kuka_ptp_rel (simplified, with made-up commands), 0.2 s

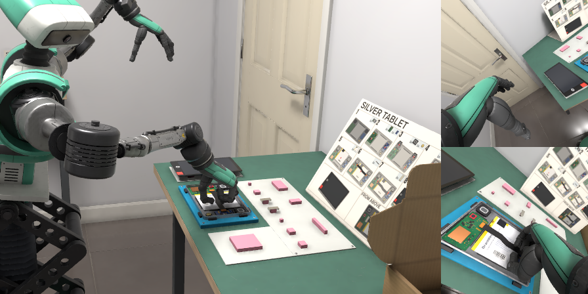R joints 111 76 -111 125 59 -58 60, 483 -252 870, -7 4 -100, 100 0 -7, 6, tips 18 32 106, 18 62 108, 6 44 73, -10 40 65, -22 40 58. L joints 116 65 -58 126 -90 105 -122, 400 208 1166, 0 0 -100, -100 0 0, 96, tips 15 12 123, 21 -106 124, 4 -106 125, -13 -107 122, -28 -104 102. Torso joints 207. Base. Camera 83 -1512 1494, 29 90 -33, 96 -29 3

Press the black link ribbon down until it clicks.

R: PTP_REL {A1 -0.83, A2 -2.98, A3 0.78, A4 1.08, A5 -1.23, A6 -3.28, A7 3.29}
L: PTP_REL {A1 -0.17, A2 0.13, A3 -0.06, A4 0.33, A5 -0.03, A6 -0.13, A7 0.19}
SET_torso({t1 1.6})
